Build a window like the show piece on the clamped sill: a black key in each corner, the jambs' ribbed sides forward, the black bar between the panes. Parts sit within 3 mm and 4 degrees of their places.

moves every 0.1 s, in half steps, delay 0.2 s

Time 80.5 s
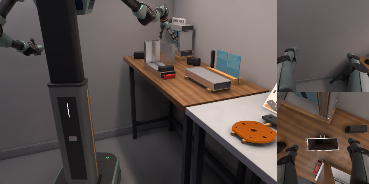C521 R557573728525594524570500428126t500425645i512574647m488574646e512523640 L321579692505521598594466502126t500575645i512426647m488426647e304527567

hold
R498504499
R500512500500502500500
R501524498
R501534498t500505500i500496499m500495500
R499542497t500513500i500488499m500487500
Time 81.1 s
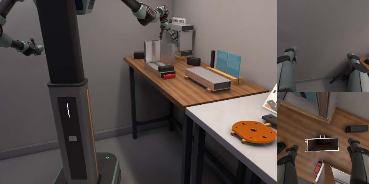C521 R557575728525594524569500428126t500425645i512574647m488574646e511523641 L321579692505520598594466502126t500575645i512426647m488426647e304527567

R499540497t500512500m500488500
R499530497t500510500i500490500m500490500
R499516497t500506502i500495501m500495501
Rt500519503i500486503m500486503
Rt500534501i500476502m500475502
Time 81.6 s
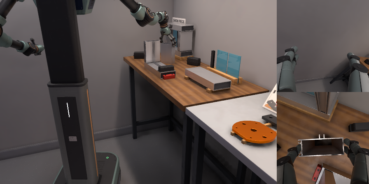C521 R558585728525594524569500427106t500437645i512561647m488561647e509524642 L321579692505520598594466502126t500575645i512426647m488426647e304527567

Rt500537499i500473501m500471501
Rt500538497i500470500m500469499
Rt500539496i500470499m500468499
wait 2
Rt500537498i500471500m500470500
Rt500535498i500473500m500472499
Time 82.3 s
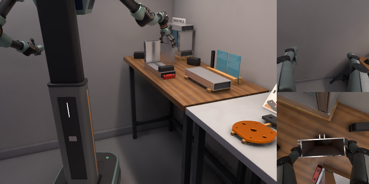C521 R557585728525594524569500427100t500441646i512558647m488558647e509525642 L321579692505521598594466502126t500575645i512426647m488426647e304527567

Rt500533499i500475500m500473500
Rt500531499i500477500m500475500
R499494497t500529500i500478501m500476501
R497486495t500528500i500479501m500477501
R493464489503502499500t500527500m500478501
R486440479
R474418464504502499500t500526500i500480501
R463406452
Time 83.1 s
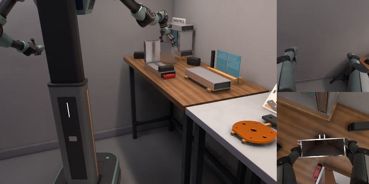C521 R557581727525594524568500427101t500441646i512559647m488559647e509525640 L322579692505521598594466502126t500575645i512426647m488426647e304527567

R457406450
R460420455497498501500
R473444468
R483462480497498501500
R490480491
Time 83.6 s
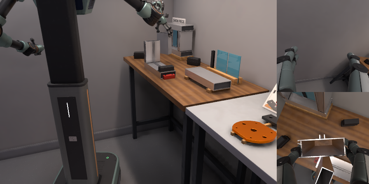C521 R548561716526593525568501427101t500440646i512559647m488559647e520521625 L321579692505520598594466502126t500575645i512426647m488426647e304527567

hold
hold
hold
hold
hold
R497492497
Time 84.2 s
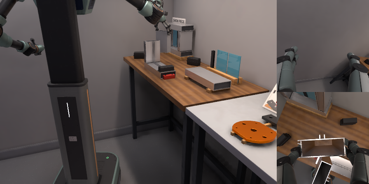C521 R546558714525594524568500427101t500440646i512559647m488559647e522519623 L322579692505521598594466502126t500575645i512426647m488426647e304527567

hold
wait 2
B498499500
B493495499
B485489497
B477483496
